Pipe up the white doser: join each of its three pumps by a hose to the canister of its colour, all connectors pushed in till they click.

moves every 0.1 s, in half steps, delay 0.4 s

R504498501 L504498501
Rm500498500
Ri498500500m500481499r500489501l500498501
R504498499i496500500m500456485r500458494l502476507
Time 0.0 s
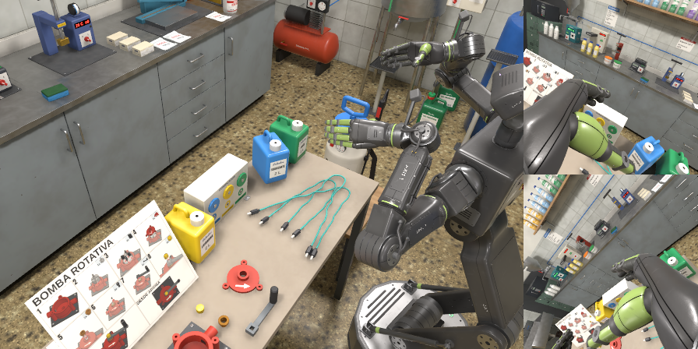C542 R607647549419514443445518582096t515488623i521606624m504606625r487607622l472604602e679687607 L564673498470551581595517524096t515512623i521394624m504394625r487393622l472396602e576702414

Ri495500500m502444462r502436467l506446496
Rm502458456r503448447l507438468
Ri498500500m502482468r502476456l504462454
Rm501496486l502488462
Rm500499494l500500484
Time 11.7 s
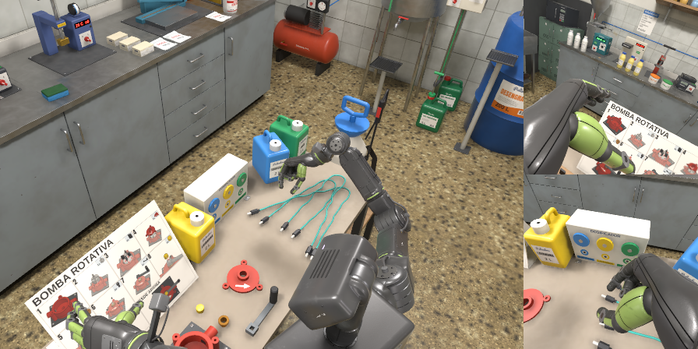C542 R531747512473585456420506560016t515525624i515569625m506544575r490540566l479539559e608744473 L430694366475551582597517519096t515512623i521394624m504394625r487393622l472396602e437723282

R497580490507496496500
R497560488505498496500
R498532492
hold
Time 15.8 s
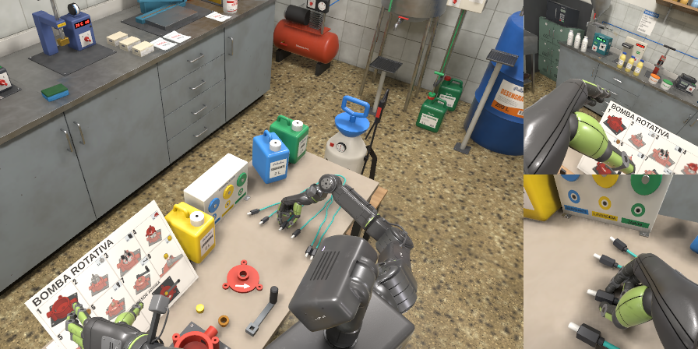C542 R532792513473584453417505556004t516534624i516563624m506544569r490540561l479539555e611760465 L430694365475551582597517519096t515512623i521394624m504394625r487393622l472396602e437723281

Rr500501498l500501499
R503528489496498495500
Rm500501499r500501499l500501499
Rt500511497i500490498r499501500
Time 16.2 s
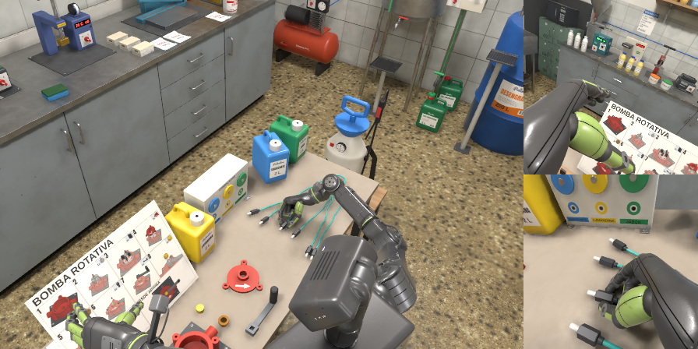C542 R532792513465573441417506556004t516534624i517562624m506544566r490541558l479540552e607762465 L430694365475551582597517519096t515512623i521394624m504394625r487393622l472396602e437723281

Rt501520493i502482494m500501500
Rt502525490i503477491
hold
R500522492
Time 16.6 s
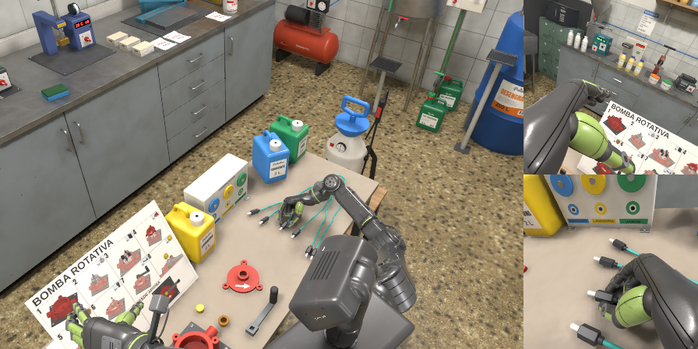C542 R532792513465572440417506556004t516534624i517562624m506544564r490542556l478541551e606762465 L430694365475551582597517519096t515512623i521394624m504394625r487393622l472396602e437723281

R498502492m500500499r500501499
R495478491497502497500
R483462490493514496500
R471456488488526495500t503521492i496482493
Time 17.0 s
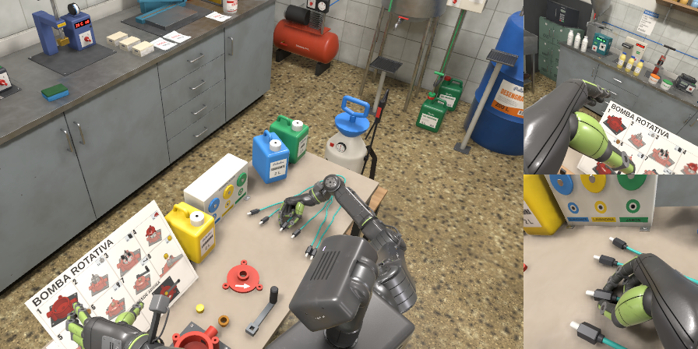C542 R533793513465572439417507555002t519536623i522562624m506545563r490542556l478541551e607762465 L430694365475551582597517519096t515512623i521394624m504394625r487393622l472396602e437723281

R466470483483530492500t505517494i496486495l500501500
R461484482483532492500t506520493i497482493
R460492483483532492500t506523491i501478491
R461496482483532492500t505516494i501485494
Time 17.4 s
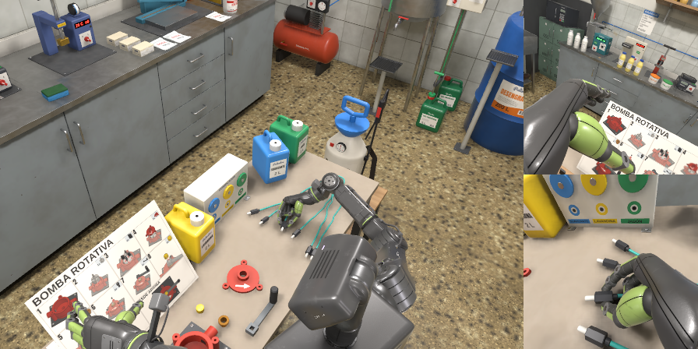C542 R531789512465571439420511559001t512536623i523559624m506545563r490543556l478541551e608762465 L430694366475551582597517519096t515512623i521394624m504394625r487393622l472396602e437723281

R461494482483534492500t505510497i502492497
R461494482481534493500
R461494482481532493500
R461494482483532492500i501490498
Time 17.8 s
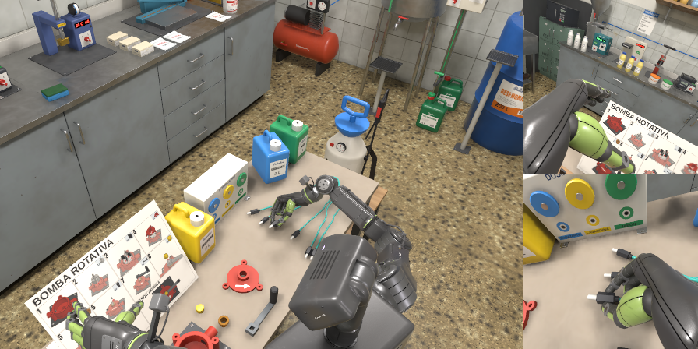C542 R522785508454566440437523574003t511535623i516561624m507545562r490543556l478542551e610761465 L430694366474551582597517519096t515512623i521394624m504394625r487393622l472396602e437723281

R461494480483534492500
R461494480483534492500
R461492482483532490500t503512497i501489497
R461494482483532490500
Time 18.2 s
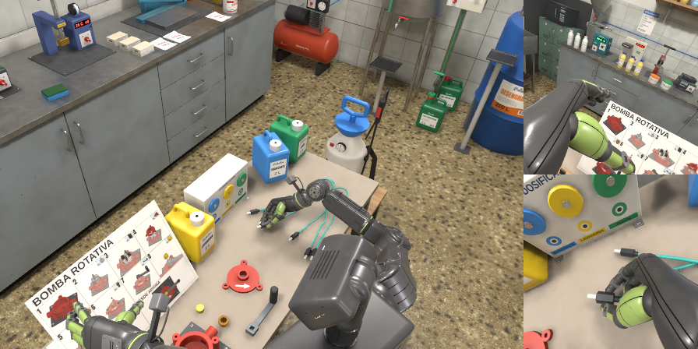C542 R513784505443561444458537583003t513535624i516562624m507545562r490543556l478542551e610762465 L430694366474551582597517519096t515512623i521394624m504394625r487393622l472396602e437723281

R459494481483534492500
R461494480483534492500i502488496
R461492482483532492500
R461496486483532492500
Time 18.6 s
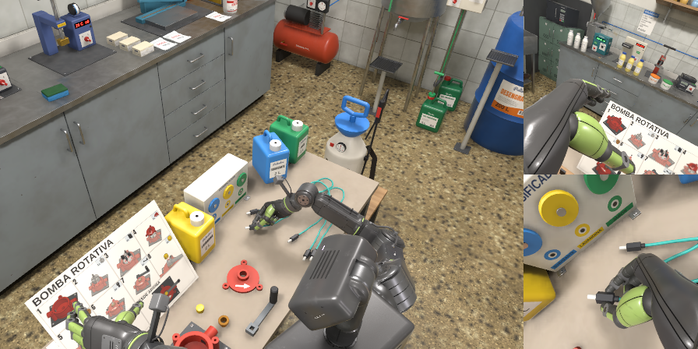C542 R504783501434558453482549585004t513535624i516562625m507545562r490543556l478542551e605763466 L430694366474551582597517519096t515512623i521394624m504394625r487393622l472396602e437723281

R462498490483532490500e448498507
R465500496483532490500
R467500501483532492500
R471502506486530494500
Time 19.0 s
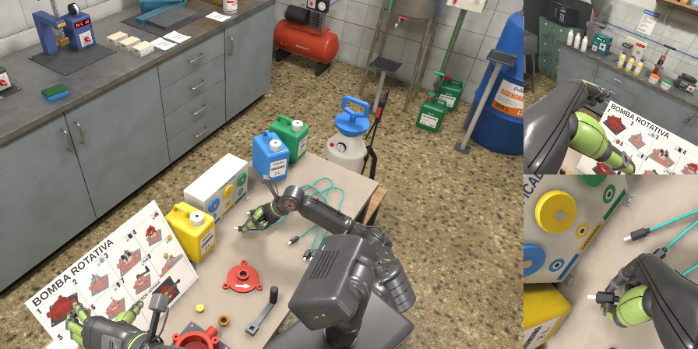C542 R495781498426557463506560580003t513535624i516562625m507545562r490543556l478542551e595764467 L430694366475551582597517519096t515512623i521394624m504394625r487393622l472396602e437723281

R478504509488524495500
R484504509491518496500
R493502504
hold
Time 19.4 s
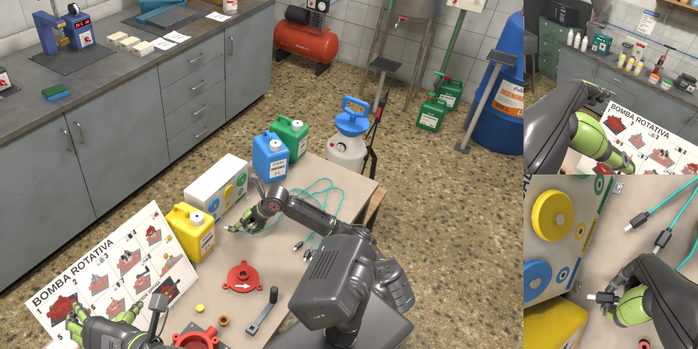C542 R486782497422557474528569567003t513535624i516561625m507545562r490543556l478542551e584764468 L430694366475551582597517519096t515512623i521394624m504394625r487393622l472396602e438723281

R502498499500500500500
hold
R502496501500502500500
R497494505500510500500
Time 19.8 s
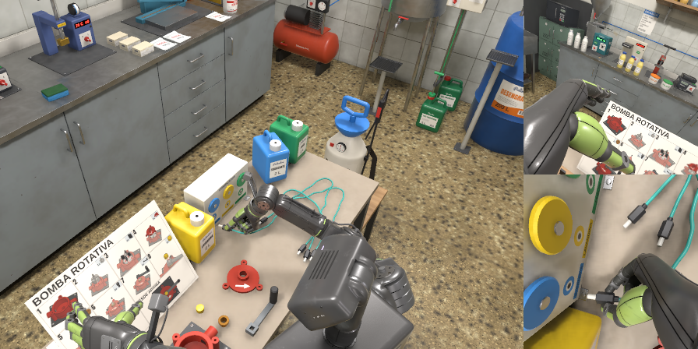C542 R482783499421558481539572557003t513535624i516561625m507545562r490543556l478542551e577764468 L430694366475551582597517519096t515512623i521394624m504394625r487393622l472396602e438723281

R492492509501518502500
R488492510501520502500
R488490510502520499500
R492490507502518499500
R493492506501514502500
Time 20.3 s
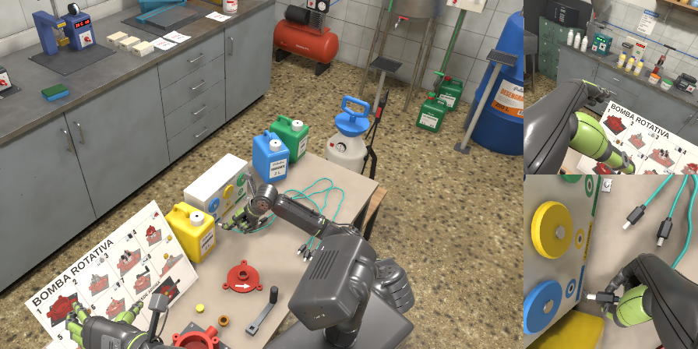C542 R481782500420558485542572555003t513535624i516561625m507545562r490543556l478542551e576764468 L430694366475551582597517519096t515512623i521394624m504394625r487393622l472396602e438723281

hold
hold
R504498499500502500500
hold
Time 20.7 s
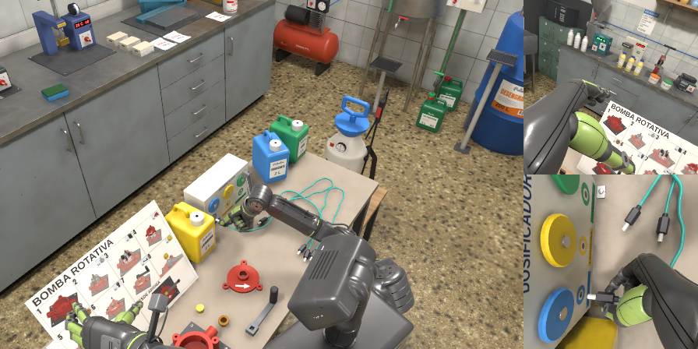C542 R479781503418557497549572550003t513535624i516561625m507545562r490543556l478542551e572763467 L430694366475551582597517519096t515512623i521394624m504394625r487393622l472396602e438723281

R502498499
hold
R499498502
R495498504
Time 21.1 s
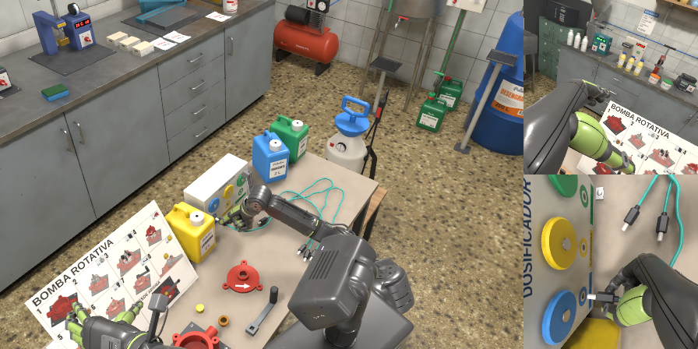C542 R478780503418557499550572548003t513535624i516561625m507545562r490543556l478542551e571763467 L430694366475551582597517519096t515512623i521394624m504394625r487393622l472396602e438723281

R493498504
R493498506
R493498506
R493498506
R491496505
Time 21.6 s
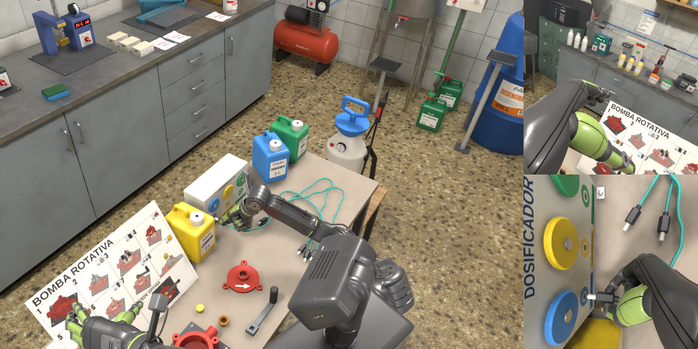C542 R477781504418557499550572548003t513535624i516561625m507545562r490543556l478542551e570763467 L430694366475551582597517519096t515512623i521394624m504394625r487393622l472396602e438723281

R488494503
R487494504t505515495i502485495
R485494506t506518494i503482494
R483494507t506520492i503479492
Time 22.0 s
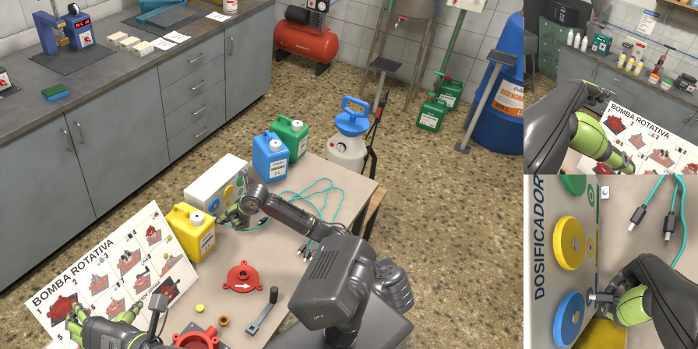C542 R476781505418557499550572548003t512535624i516561625m507545562r490543556l478542551e568762467 L430694366475551582597517519096t515512623i521394624m504394625r487393622l472396602e438723281

R483494505t506522491i503477490
Rt507524490i504474489
Rt508524489i505472488
hold
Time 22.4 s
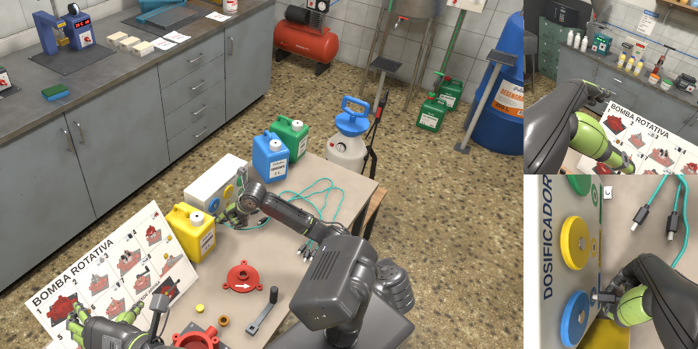C542 R475780506418558499550572548002t511536623i516562625m507545562r490543556l478542551e566761467 L430694366475551582597517519096t515512623i521394624m504394625r487393622l472396602e438723281

hold
hold
R498500501t508520492i503474490m500500501r500500501l501499501
R506504500t507508497i501485495m500499505r500499502l500500502
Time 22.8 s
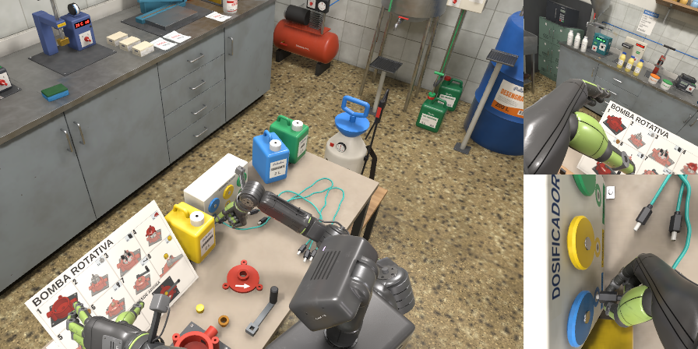C542 R473780506419558499551572548000t509538623i515563625m507545562r490543556l478542551e565761467 L430694366475551582597517519096t515512623i521394624m504394625r487393622l472396602e438723281

R506504500t505494501i499499499m500498508r500499505l501497505
R506502498t505490501i500505500m500499506r500498505l501498504
R510500493t505490502r500499504
R517500487t503492501i499505501m500500502r500500503l500500502
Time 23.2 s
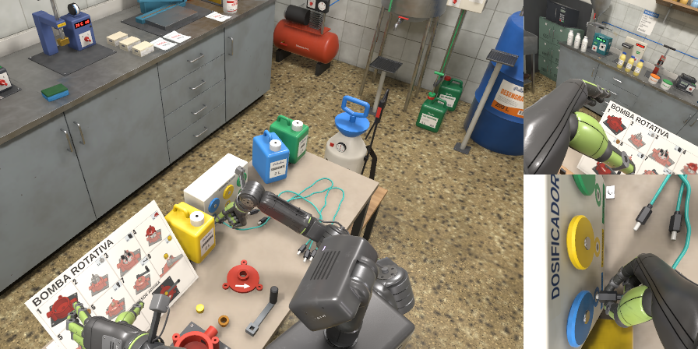C542 R473780506418558499550572548000t510539622i516563625m507545563r490543556l478542551e565761467 L430694366474551582597517519096t515512623i521394624m504394625r487393622l472396602e438723281

R521502486t501497500i500502500m500500502r500500503e524504503
R521500488i499500500m500500502r500500504l500500502
R514500492t499501500i500499500m500500502r500500504
Rm500500502r500499505l501500502
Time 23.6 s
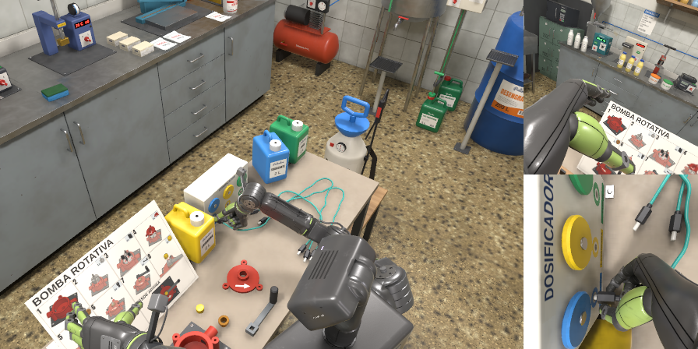C542 R474781506418557499549572549010t515529624i516566625m507543570r490541561l478540555e567762467 L429694366475551582597517519096t515512623i521394624m504394625r487393622l472396602e438723281

Rm500500502
hold
hold
Rl500499501
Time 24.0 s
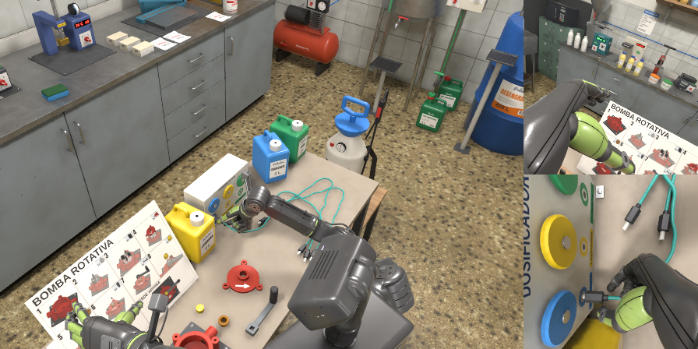C542 R478781503418557499550572549014t516526624i515568625m507543572r490541565l478540558e571763467 L430694366475551582597517519096t515512623i521394624m504394625r487393622l472396602e437723281

Rr501500500
R504498499
Rr501500499
Rr500500498
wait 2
R502498501r500500499
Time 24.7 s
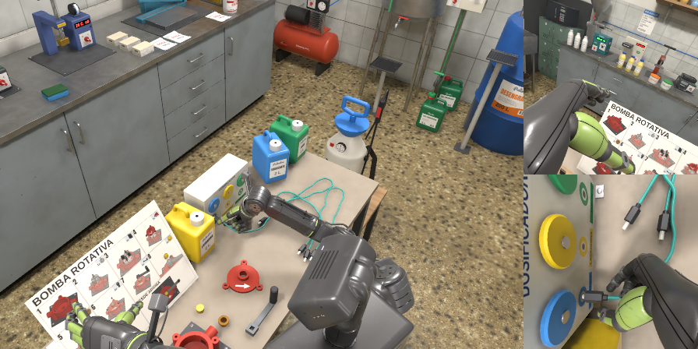C542 R478781503418557499550572549014t515527624i515567626m507543574r491540569l479539560e571763467 L430694366475551582597517519096t515512623i521394624m504394625r487393622l472396602e437723281

Rt500505500i500495500
R501496502
Rt500505500i500494500
Rt500504500i500494500
Rt500504500i501494500
Rt500504500i501494500
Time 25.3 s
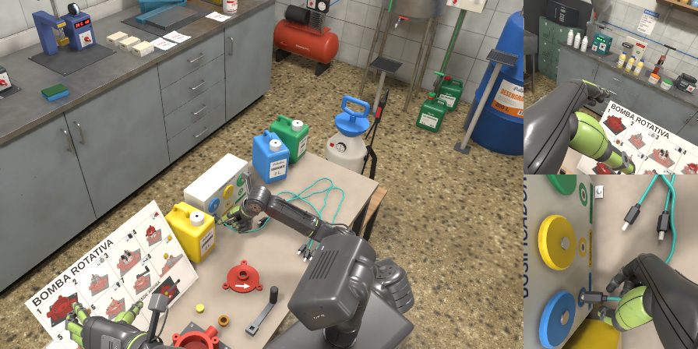C542 R478782503418557499550572548010t515529624i515565626m507543574r491540566l479539560e571763467 L430694366475551582597517519096t515512623i521394624m504394625r487393622l472396602e437723281

Rt500505500i501494500
Rt501505499i501493498l500501499
Rt501512497i502487496m500500498r500500498l501500498
Rt502516494i503482493m500500497r500500497l501500497
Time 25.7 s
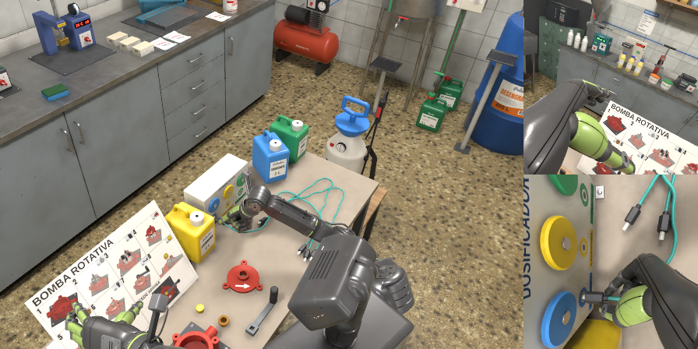C542 R478781504418557499550572548003t515533624i516559626m507543574r491540566l479539560e571763467 L430694366475551582597517519096t515512623i521394624m504394625r487393622l472396602e437723281

R500498500t502516495m500500497l501500497
R492494502t503516494i503482493m500500497r500500497
R485490506t502517494i503482493m500500497r500500497l500500497
R480488510t504519493i504480491m500500497
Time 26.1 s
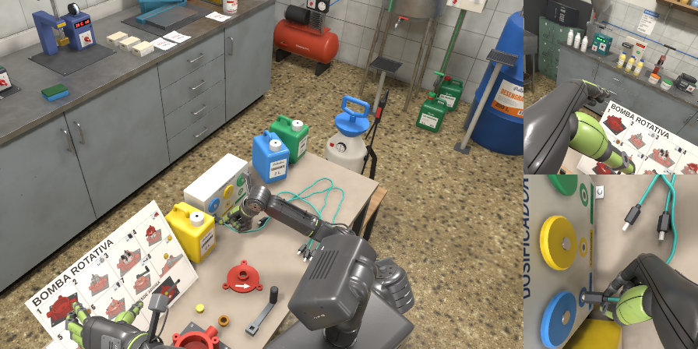C542 R478781504418557499550572548000t514536625i516556626m507543573r491540565l479539559e571763467 L430694366475551582597517519096t515512623i521394624m504394625r487393622l472396602e437723281

R477490513i504478491m500500497r499500497l500500498
R474490512i504478491m500500497r499500497l500501498
R473488508t505517494m500500497l500501498
R476488505
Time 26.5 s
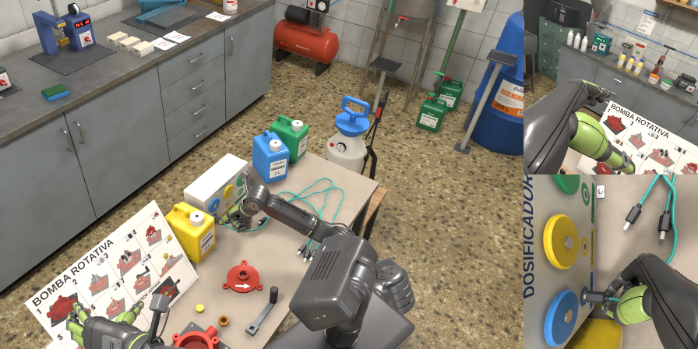C542 R477781504418558499550572548000t513538624i516556626m507543569r491540561l479539555e570762467 L430694366475551582597517519096t515512623i521394624m504394625r487393622l472396602e437723281

R479486506m500501498r500501498l500501498
R481486508
R482488511
R482490509m500501498r500502499l500501499
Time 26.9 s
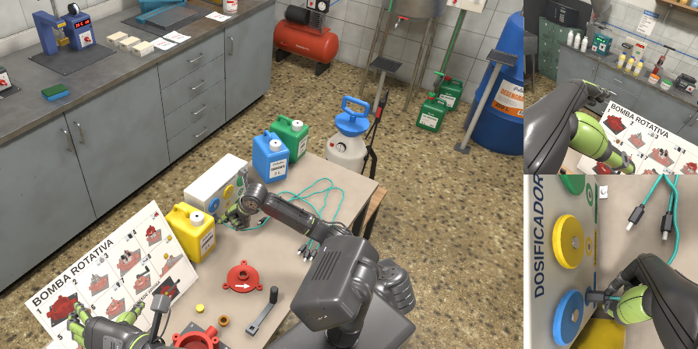C542 R476780504419559499551572548000t512540623i516558627m507543565r490539559l479540553e567761467 L431694365474551582597517519096t515512623i521394624m504394625r487393622l472396602e438723281

R479490508
hold
hold
R495498504t505513495i504478492m500500501r500501500l500500501
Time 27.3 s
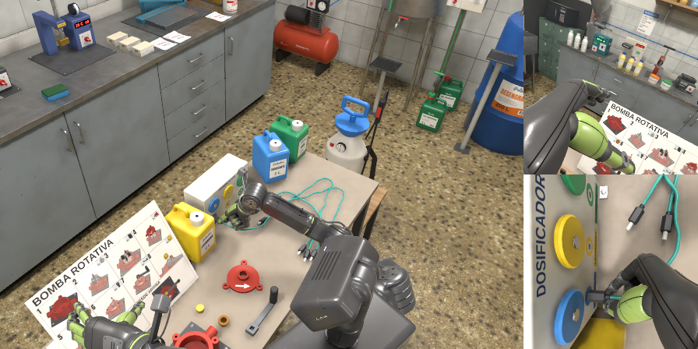C542 R476780504419559498551572547000t512540623i516559627m507544564r490540557l478541551e567761467 L431694365474551582597517519096t515512623i521394624m504394625r487393622l472396602e438723281

R506504498t504502498i502491496m500499505r500500503
R508504498t502490500i499505498m499499509r500498508l501498505
R510496499501498502500t501487501i498512499m499498509r500498508l501497508
R525480499t501486501i498513499m500499506r500499505
R542464502502496499500t500491501i499509500m500499503r500500504
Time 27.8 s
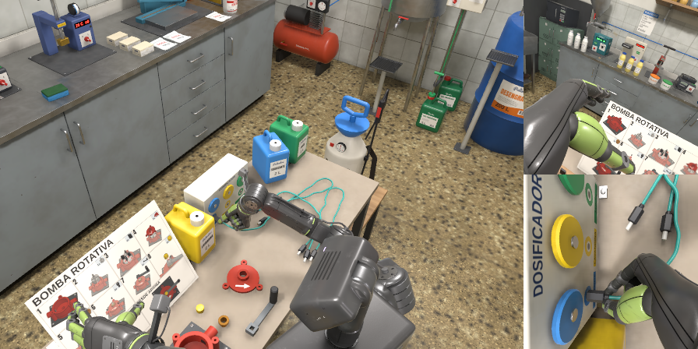C542 R476780504419558499551572548000t513540623i516558627m507545562r490542556l478542551e568762467 L430694365474551582597517519096t515512623i521394624m504394625r487393622l472396602e438723281

R554458507506488498500t500497500i500503500m500500502r500500503
R556462513512478499500i500500501r500500502
R542476517516470497500t500501500
R530488516516468497500
